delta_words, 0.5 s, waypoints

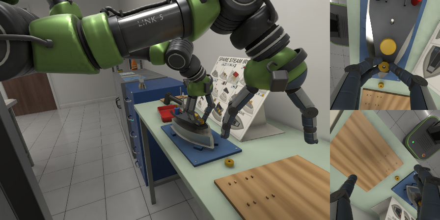R 178 170 299, 0 100 0, -94 0 34, 126, tips 0 -73 145, 12 71 147, -12 72 147. L 104 250 562, 0 100 0, 91 0 42, 14, tips 0 16 144, 12 -14 146, -12 -16 146. Base. Camera 344, -3 35 94, 100 8 0

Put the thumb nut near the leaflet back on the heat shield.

R right 0 tipaway 0t500500500i500500500m500500500 L up 1 near 2 cw 10 close 14t500466479i500526487m500529486 B500500500
